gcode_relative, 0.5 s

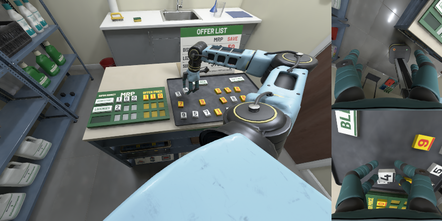R 397 -476 61, 0 0 -100, -92 39 0, 32, tips 19 -25 131, 19 24 131, -19 27 132, -19 -27 132. L 472 271 278, 0 0 -100, 0 -100 0, 112, tips 19 66 131, 19 -66 131, -19 -66 131, -19 66 131. Base. Head -40 54. Camera 108 -48 528, 45 -37 -81, -64 -77 0

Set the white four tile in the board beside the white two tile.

T1 G91 G1 X42.4 Y104.6 Z6.5 A-0.3 B0.0 C-3.3 S34.5
T1 M100 (middle) 0.0 -2.2 -0.6
T1 M100 (ring) 0.0 0.5 -0.9
T2 G91 G1 X0.2 Y0.3 Z-0.2
